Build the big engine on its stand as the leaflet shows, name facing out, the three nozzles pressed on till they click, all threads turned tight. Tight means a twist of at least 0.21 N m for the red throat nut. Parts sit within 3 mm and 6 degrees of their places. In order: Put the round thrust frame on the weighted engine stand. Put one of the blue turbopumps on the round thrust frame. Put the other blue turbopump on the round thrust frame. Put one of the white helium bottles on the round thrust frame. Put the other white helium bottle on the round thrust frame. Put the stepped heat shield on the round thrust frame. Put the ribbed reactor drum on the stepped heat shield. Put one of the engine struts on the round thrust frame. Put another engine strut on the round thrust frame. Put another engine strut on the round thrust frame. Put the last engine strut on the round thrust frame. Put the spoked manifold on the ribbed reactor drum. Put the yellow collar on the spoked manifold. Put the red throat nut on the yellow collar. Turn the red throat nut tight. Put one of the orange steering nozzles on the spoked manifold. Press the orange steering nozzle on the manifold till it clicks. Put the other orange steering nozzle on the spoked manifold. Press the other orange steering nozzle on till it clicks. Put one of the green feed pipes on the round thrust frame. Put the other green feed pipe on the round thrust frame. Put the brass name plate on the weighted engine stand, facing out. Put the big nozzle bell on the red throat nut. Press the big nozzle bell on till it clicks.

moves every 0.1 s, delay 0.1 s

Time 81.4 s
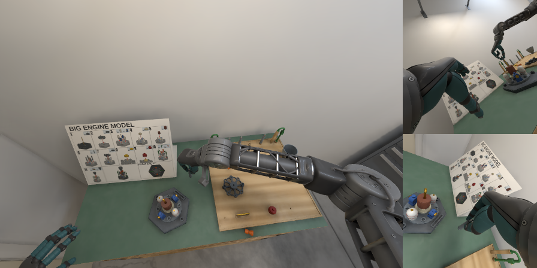C552 R487640313500600501413500549002t515534624i517556625m506545563r490543556e598594280 L403643252533565569472576442096t515512623i521394624m504394625r487393622e387580134

R454497468500494501500e464502511
R459502471500494500500
R468511478500495500500
R480523486
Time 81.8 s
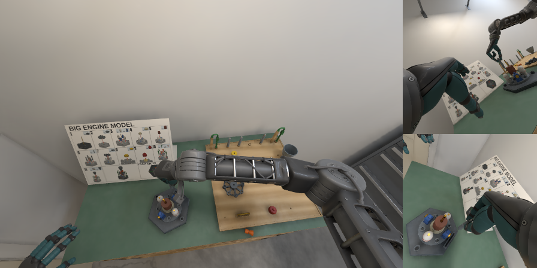C552 R469639301500600501409499542002t515534624i517556625m506545563r490543556e584595284 L403643252533564569472576442096t515512623i521394624m504394625r487393622e387579134

R491528493
R498524497
R500514500
R500507500t503512496i501490496
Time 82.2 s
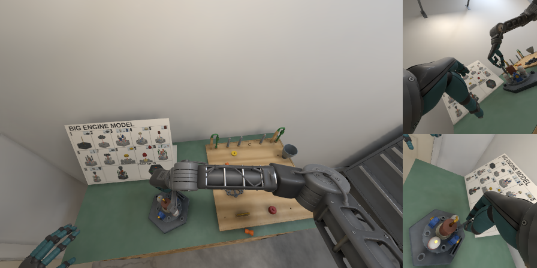C552 R465649298499600501409499540002t515534624i517556625m506545563r490543556e579601283 L403643252533565569472576442096t515512623i521394624m504394625r487393622e387579134

hold
hold
hold
R500501501499499500500
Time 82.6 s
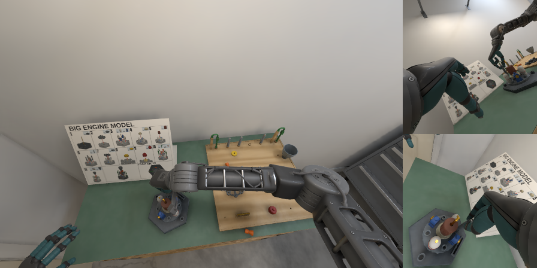C552 R465650298499600501409499540001t516534624i516557625m506545563r490543556e579601283 L403643252533564569472576442096t515512623i521394624m504394625r487393622e387579134

R500503501t501510497
R499506501499500500500
R499509500
R499509500499500500500
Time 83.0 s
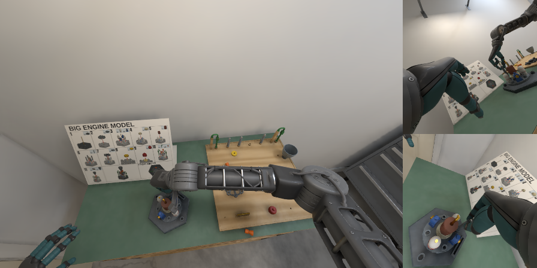C552 R465652298499600499408500540001t516534624i516557625m506545563r490543556e579602283 L403643252533564569472576442096t515512623i521394624m504394625r487393622e387579134

R500508500
R500506500
R500505500
hold
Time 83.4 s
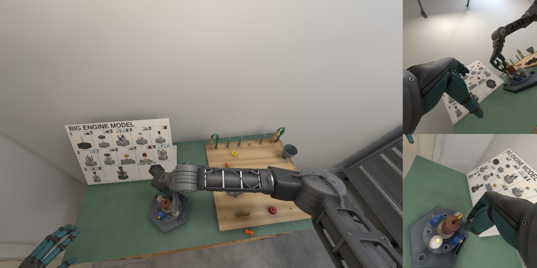C552 R465655298499600499408500540001t516534624i516557625m506545563r490543556e578603282 L403643252533564569472576442096t515512623i521394624m504394625r487393622e387579134

hold
hold
R500499500t500505498i501494498
R500498500t499500500i500499500
Rt500498500i500502500
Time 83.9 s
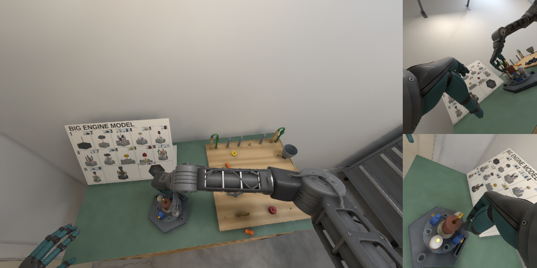C552 R465655298499600499408500540002t516534624i516557625m506545563r490543556e578604282 L403643252533564569472576442096t515512623i521394624m504394625r487393622e387579134

R501499501t500497500i499504500
R502497502t500490500i499512500m500500502r500499502
R506495504500501500500t500486500i499517500m500501504r500499505
R516493510500504500500t500490500i500513500m500499504r500497506
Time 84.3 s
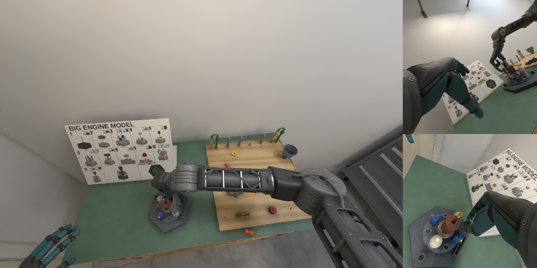C552 R465654298499600499408500540010t516529624i515562625m506545563r490542556e579603282 L403643252533564569472576442096t515512623i521394624m504394625r487393622e387579134

R529493517500507499500t499495500m500498507r500498506e524491498
R541495525500510499500m500498507r500499505e533491495
R547498529500511500500e538492492
R550501531500512500500
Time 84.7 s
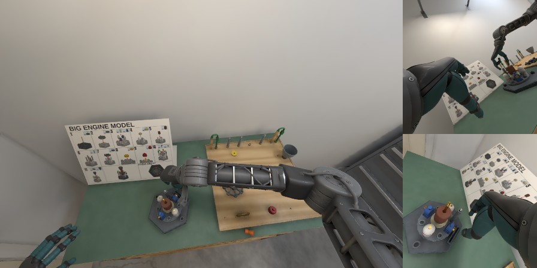C552 R475652305500600499412500547025t515519624i515575626m506543571r490540564e587601281 L403643252533564569472576442096t515512623i521394624m504394625r487393622e387579134

R550499531500512500500m500500501
R550499531500512500500r500500501
R551500531500513500500
R551500532501513500500
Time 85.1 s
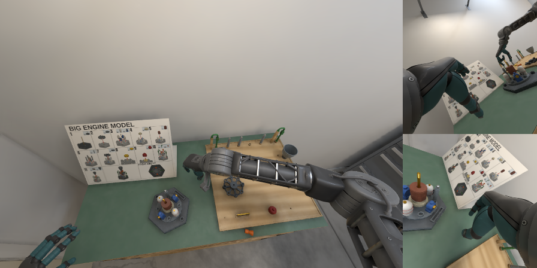C552 R495652317499600499421500561025t515518624i515575626m506543574r490540566e602599276 L403643252533564569472576442096t515512623i521394624m504394625r487393622e387579134

R551499531501512499500e526490487
R550499531500512499500e524490487
R550499531500513500500e522490487
R550500531500513500500
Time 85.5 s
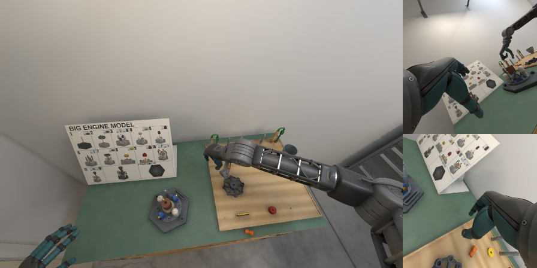C552 R513651328500600500431500573025t515518624i515575626m506543574r490540566e613595271 L403643252533565569472576442096t515512623i521394624m504394625r487393622e387579134

R551500531500512500500
R550499532500512500500
R550499532501512500500
R550500531501513499500
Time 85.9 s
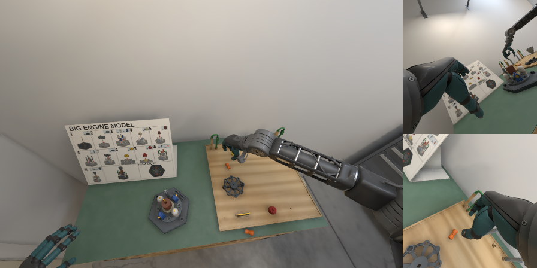C552 R534651341499600500445500584025t515518624i515575626m506543574r490540566e620593266 L403643252533564569472576442096t515512623i521394624m504394625r487393622e387580134

R551500531500513499500e508492495
R551499531500513500500
R550499532501512500500
R550500531501512499500
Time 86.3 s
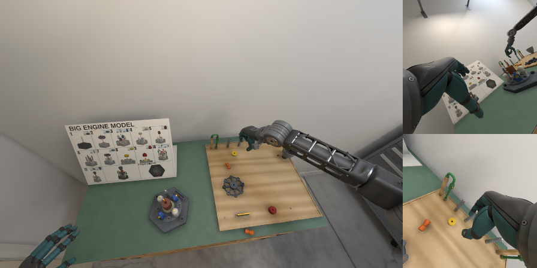C552 R557651355499600500463500593025t515518624i515575626m506543574r490540566e624590264 L403643252533564569472576442096t515512623i521394624m504394625r487393622e387579134

R549500531500512499500
R548499530500512500500
R544501527500511500500
R532502520501508500500
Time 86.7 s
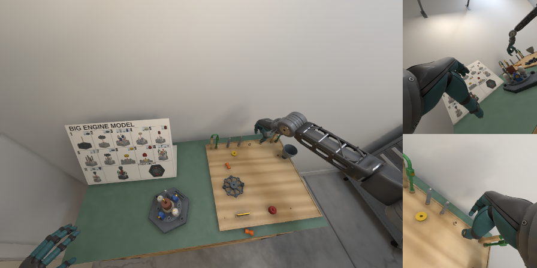C552 R574651366500600500477500597025t515518624i515575626m506543574r490540566e623590264 L403643252533564569472576442096t515512623i521394624m504394625r487393622e387579134

R519503512501505499500
R509502505
hold
R500500500500500500500
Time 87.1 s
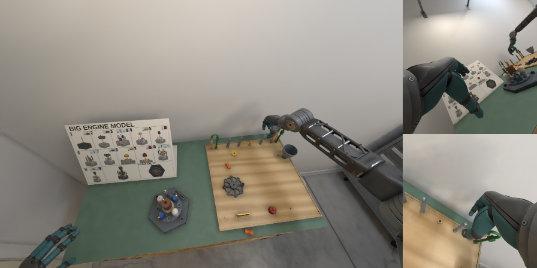C552 R586652374500600501487499599025t515518624i515575626m506543574r490540566e622591265 L403643252533564569472576442096t515512623i521394624m504394625r487393622e387579134

R499500500
hold
R499504500t500505500i500495500
R499511500
R499517500t500505500i500495500
R499518500t500504500i500495500e496503504
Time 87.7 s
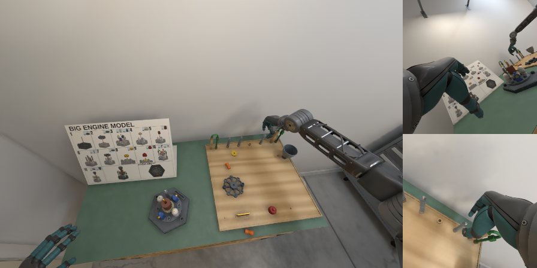C552 R586653374500600501487499599020t515522624i515572626m506543574r490540566e621592266 L403643252533564569472576442096t515512623i521394624m504394625r487393622e387579134

R500515500t500504500i500495500
R500510500t500504500i500494500
R500506500t500504500i500494500
Rt500504500i500494500
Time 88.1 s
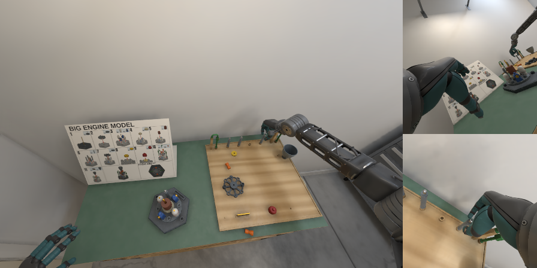C552 R586659374500600501487499599014t515526624i515567626m506543574r490540566e620593266 L403643252533564569472576442096t515512623i521394624m504394625r487393622e387579134

Rt500504500i500494500
Rt500504500i501494500
Rt500504500i501494500
Rt500505500i501494500
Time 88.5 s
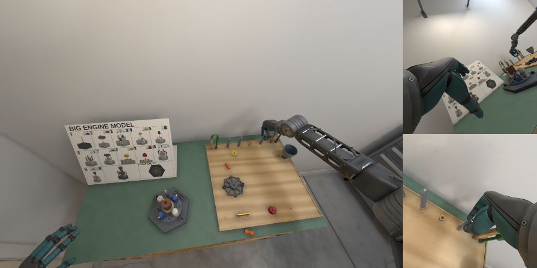C552 R586660374500600501487499599004t515531624i516558626m506543574r490540566e620593266 L403643252533564569472576442096t515512623i521394624m504394625r487393622e387579134

Rt500502499i500496499
R500499500t501505498i501494497m500500498r500501498
Ri501494497m500500497r500500497
R500497500t500509498i501493498m500500497r500500497
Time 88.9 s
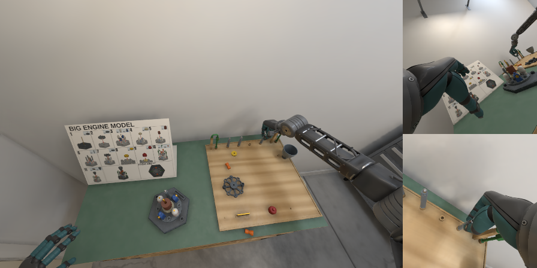C552 R586660374500600501487499599002t515532624i516556626m506543573r490540566e620593266 L403643252533564569472576442096t515512623i521394624m504394625r487393622e387579134

R500494500i501492498m500500497r500500497
R497487498m500500497r500500497
R492480494499499500500t501508498i501491497m500500497r500500497
R480477487499497500500m500500497r500501498
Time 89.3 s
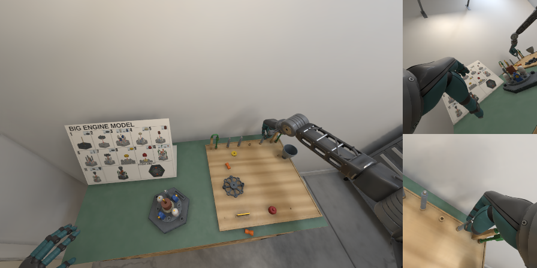C552 R585658374500600501487499599001t514533624i516556626m506543569r490540561e621592266 L403643252533564569472576442096t515512623i521394624m504394625r487393622e387579134

R469480480500495500500r500501498
R459485473500494500500t502509498m500501498
R456487470500493500500t502510498i502490497m500501498r500501498
R454488469499493500500t502510497m500501498
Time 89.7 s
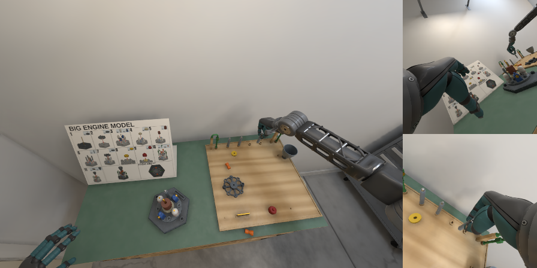C552 R574650366500600501481499598001t515533624i516556626m506544566r490541559e624590264 L403643252533564569472576442096t515512623i521394624m504394625r487393622e387579134

R455488469499493500500t502511497i502488496m500501498r500501498e502496499
R454488469500493501500t502512496i502487495e499497502
R454488469500493501500t502513496i502486495m500500499r500501499e498497503
R454489469500493500500m500500499
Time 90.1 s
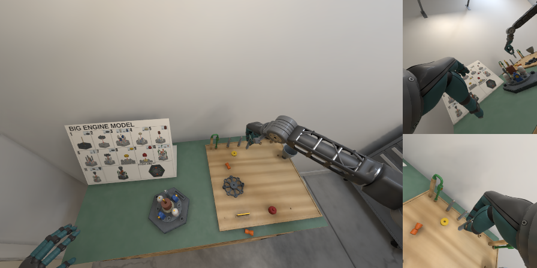C552 R556645354500600501472499596001t515534625i516555626m506545564r490542557e625589263 L403643252533564569472576442096t515512623i521394624m504394625r487393622e387579134

R454488469500493500500
R454488469499493500500
R454488469499493500500
R454489469500493500500
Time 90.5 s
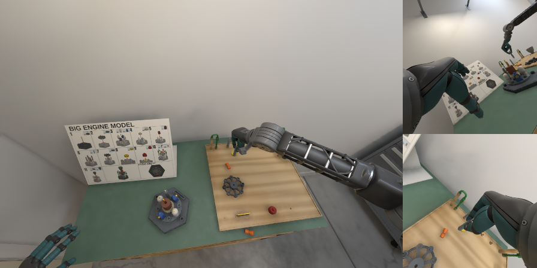C552 R537640341500600501463499593001t515534624i516555626m506545563r490543556e622589266 L403643252533564569472576442096t515512623i521394624m504394625r487393622e387579134

R454489469500493500500e484500514
R454489469499493500500e480500516
R454488469499493500500e478499517
R454488469500493501500
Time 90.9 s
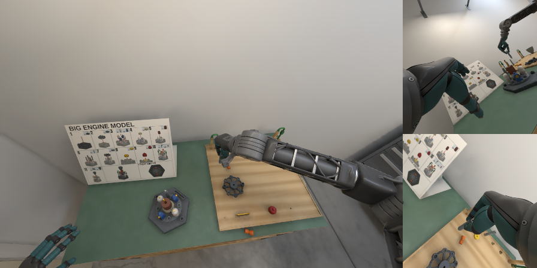C552 R521636330500600501455499589001t515534624i516555626m506545563r490543556e615590271 L403643252533565569472576442096t515512623i521394624m504394625r487393622e387579134

R454488469500493500500
R454488469500493500500
R454488469500493500500
R454489469500493500500e465497517
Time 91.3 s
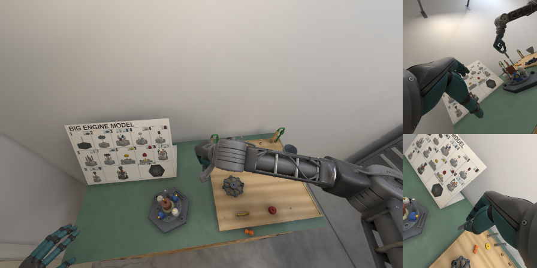C552 R500630316500600500446500584001t515534624i516555626m506545563r490543556e604591278 L403643252533564569472576442096t515512623i521394624m504394625r487393622e387579134

R454489469500493500500
R454488470500493500500
R455489469499493500500
R455490469500493501500
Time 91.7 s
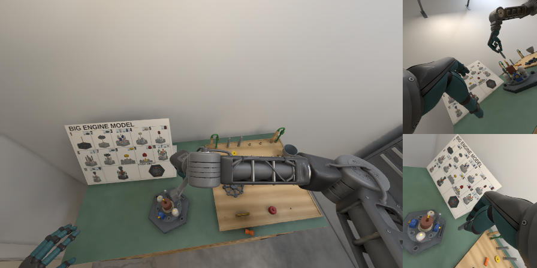C552 R482626303500600500438500578001t515534624i516555626m506545563r490543556e588590284 L403643252533564569472576442096t515512623i521394624m504394625r487393622e387579134

R456494470500493501500
R461507473500494500500e461503503
R466521477500495500500e468507500
R475536483500496500500e479514497
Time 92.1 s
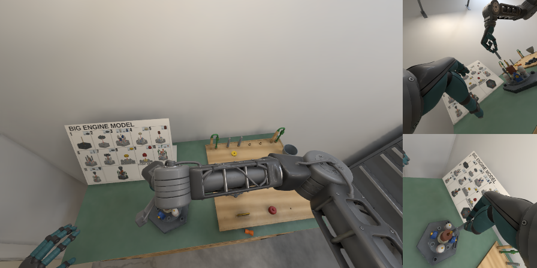C552 R465624291500600500431500572001t515534624i516555626m506545563r490543556e572590287 L403643252533565569472576442096t515512623i521394624m504394625r487393622e387579134

R483545488500497500500
R491547493
R495543497500499501500
R498532499
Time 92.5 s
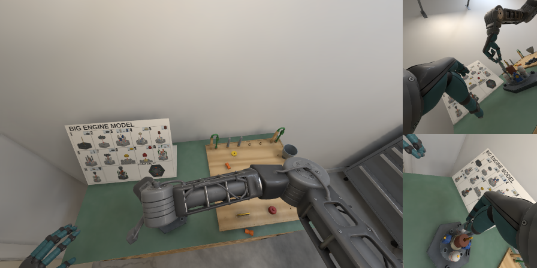C552 R457640286500600500428500569001t515534624i516555626m506545563r490543556e565597285 L403643252533565569472576442096t515512623i521394624m504394625r487393622e387579134

R500521500
R500509500
hold
R500500500
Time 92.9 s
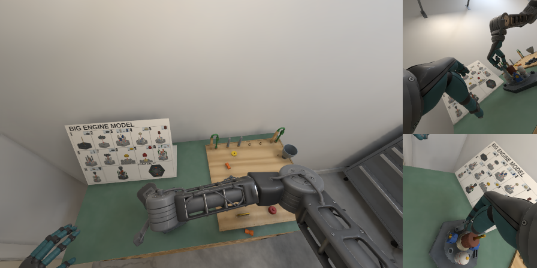C552 R456650285499600500427499569001t515534624i516555626m506545563r490543556e565602283 L403643252533565569472576442096t515512623i521394624m504394625r487393622e387579134

hold
Rt503513496
R500501500
R499502501
R499504501
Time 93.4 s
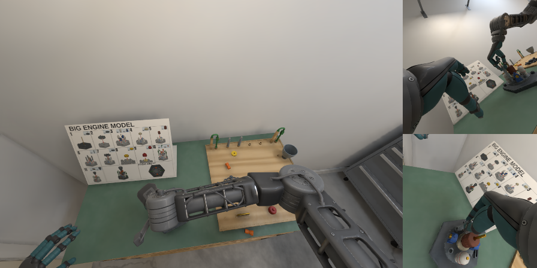C552 R456650285499600500427499569001t515534625i516555626m506545563r490543556e565602283 L403643252533564569472576442096t515512623i521394624m504394625r487393622e387579134

R498506500
R499509499
R499509499e498502499
R500508500
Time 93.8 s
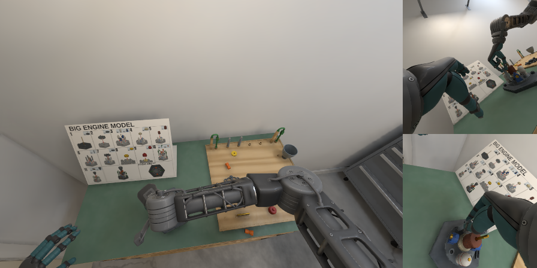C552 R456652286499600500427499569001t516534625i516555626m506545563r490543556e565603283 L403643252533564569472576442096t515512623i521394624m504394625r487393622e387579134

R500505501
R500504500
hold
hold
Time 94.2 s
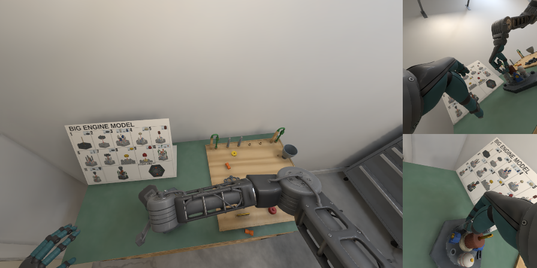C552 R456655286499600500427499569001t516534625i516555626m506545563r490543556e565604283 L403643252533564569472576442096t515512623i521394624m504394625r487393622e387579134

hold
R500499500t502510497i501490496
Rt500503499i500497499
Rt500499500i500501500
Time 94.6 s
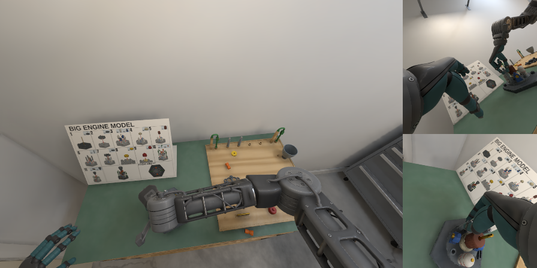C552 R455655285499600500427499569002t516533625i516555626m506545563r490543556e565604283 L403643252533564569472576442096t515512623i521394624m504394625r487393622e387579134

R500499500t500497500i500503500
R500495500t500495500i500505500
R501489501t500484500i499519499m500498503r500498504
R502477502t500487499m500499503r500497506
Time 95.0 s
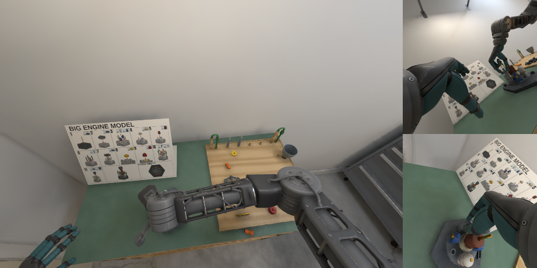C552 R455654285499600500427499569009t516529625i516560626m507545563r490543556e565604283 L403643252533564569472576442096t515512623i521394624m504394625r487393622e387579134

R505466504t499492499i499512499m500499507r500498507e503482507
R511460510m500500506r500499505
R520463517m500500506r500500504
R530476525m500500504
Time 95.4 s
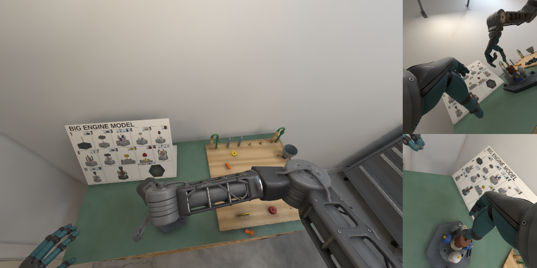C552 R459641288499600500427499569026t515518624i515575625m507544571r490540564e567598285 L403643252533564569472576442096t515512623i521394624m504394625r487393622e387579134

R536489531
R541500535
R542504536e542495493
R543506536e542494491
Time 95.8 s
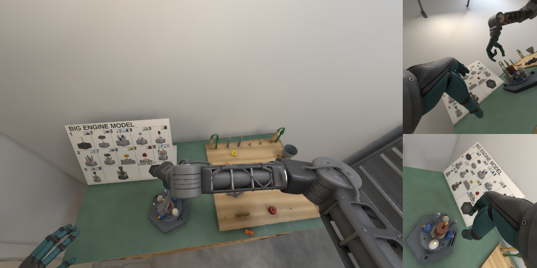C552 R473636301499600500427499569027t515518624i515576625m507543574r490540566e581594285 L403643252533564569472576442096t515512623i521394624m504394625r487393622e387579134

R543506537e538494490
R543507537e535494489
R543507536e532495488
R543506536500499499500
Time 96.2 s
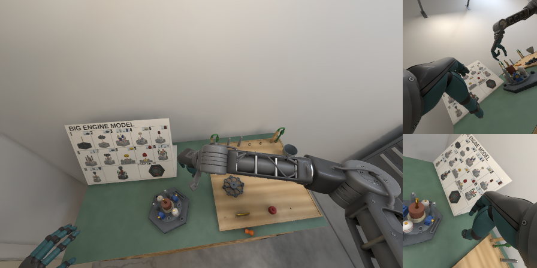C552 R490639316499600500427499569027t515518624i515576625m507543574r490540566e597592281 L403643252533564569472576442096t515512623i521394624m504394625r487393622e387579134

R543506536
R543506537
R543507536
R543506536
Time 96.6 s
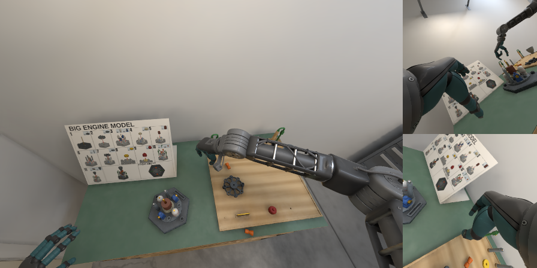C552 R508641330500600500427500568027t515518624i515576625m507543574r490540566e607590276 L403643252533564569472576442096t515512623i521394624m504394625r487393622e387579134

R542506536
R542506537e511496493
R543506537e508496495
R543506537e506497496
